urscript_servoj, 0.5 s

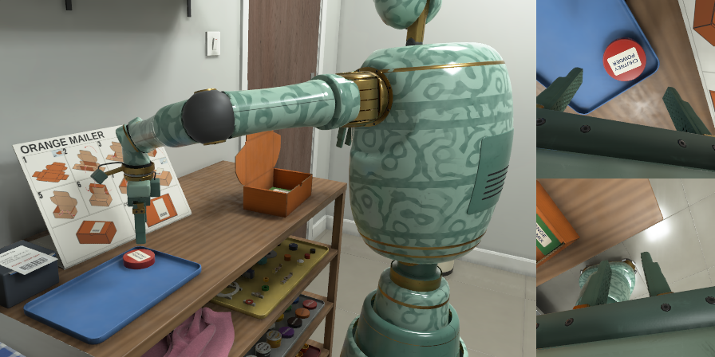R joints 120 59 -120 125 107 -83 88, 434 -258 172, 16 0 -99, 3 -100 0, 40. L joints 91 82 -101 92 113 -85 92, 419 527 90, 1 -1 -100, 84 -54 1, 106. Torso joints 303. Base. Camera -484 1047 535, 66 -68 -30, -71 -70 3
servoj([2.0888, 1.0252, -2.0953, 2.1903, 1.8695, -1.4472, 1.5445]) # right
rq_move(162) # right
servoj([1.5949, 1.4378, -1.7599, 1.6057, 1.9746, -1.4782, 1.6056]) # left
rq_move(9) # left
set_torso([0.303])
set_base([0.000, 0.000, 0.0000])

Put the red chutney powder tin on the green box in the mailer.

servoj([1.5867, 1.4358, -1.7554, 1.5633, 1.9764, -1.4697, 1.5740]) # left
set_base([0.000, 0.000, -0.0003])
